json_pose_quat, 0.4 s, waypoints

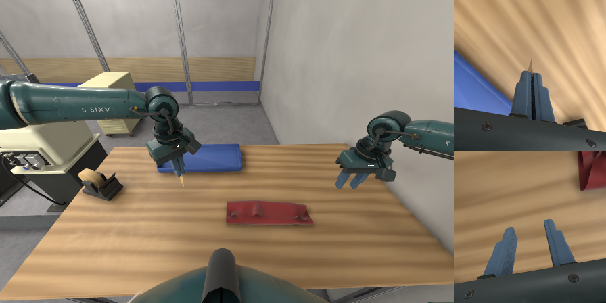R 430 -382 117, -1 0 -100, 3 100 0, 36. L 452 130 167, 1 0 -100, -63 78 0, 2. Base. Camera 114 -2 527, 76 -2 -65, -3 -100 0
{"right": {"position": [0.430, -0.382, 0.117], "rotation": [0.005, -0.013, -1.000, 0.002], "gripper": 0.036}, "left": {"position": [0.452, 0.130, 0.167], "rotation": [0.003, -0.331, 0.944, 0.001], "gripper": 0.002}, "base": [0.000, 0.000, 0.000]}

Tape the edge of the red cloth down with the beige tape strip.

{"right": {"position": [0.431, -0.381, 0.117]}, "left": {"position": [0.440, 0.031, 0.157], "rotation": [0.002, -0.466, 0.885, 0.000], "gripper": 0.000}}
